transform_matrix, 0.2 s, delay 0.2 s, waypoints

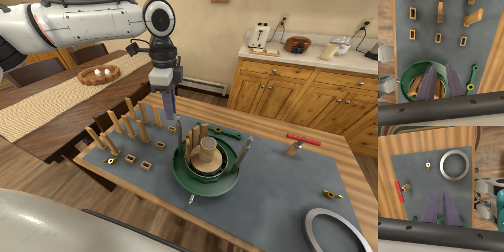R 380 -330 314, 0 0 -100, -93 36 0, 12. L 465 186 222, 0 -1 -100, 99 17 0, 24. Base. Head 17 46. Camera 147 24 520, 67 21 -72, 29 -96 0
right matrix: -0.356 -0.935 -0.002 0.380 -0.935 0.356 0.002 -0.330 -0.001 0.003 -1.000 0.314; gripper: 0.012
left matrix: -0.170 0.985 0.001 0.465 0.985 0.170 -0.006 0.186 -0.006 0.000 -1.000 0.222; gripper: 0.024
base: 0.000 0.000 0.000
head: 0.299 0.800

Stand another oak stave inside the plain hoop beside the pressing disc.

right matrix: -0.355 -0.935 -0.018 0.380 -0.935 0.355 0.001 -0.329 0.005 0.017 -1.000 0.314
left matrix: -0.004 1.000 -0.001 0.457 1.000 0.004 -0.003 0.278 -0.003 -0.001 -1.000 0.202; gripper: 0.032
